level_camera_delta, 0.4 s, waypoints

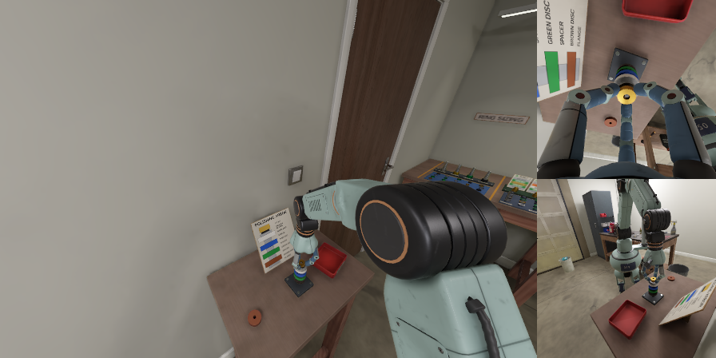R 123 577 456, 0 100 1, 39 0 -92, 25, tips 0 -20 147, 18 10 147, -18 11 147. Base. Camera 702, 0 45 89, 100 0 0

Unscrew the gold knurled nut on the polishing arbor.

R500501500500481500481t500523487i473484481m527484481 B500500500
